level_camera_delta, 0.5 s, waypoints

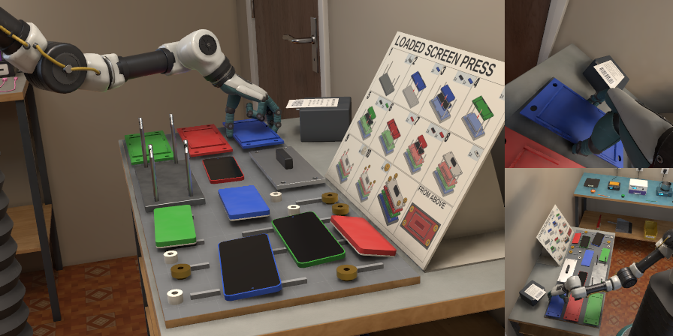R -31 437 1576, 0 100 0, 97 0 23, 84, tips 15 -2 125, 24 97 126, 6 97 126, -10 41 58, -21 40 53. Base. Camera 1327, -2 32 95, 100 7 0

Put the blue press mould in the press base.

R501416500500500500485t502536499i499481502m500482499r500502498l500501498 B500500500
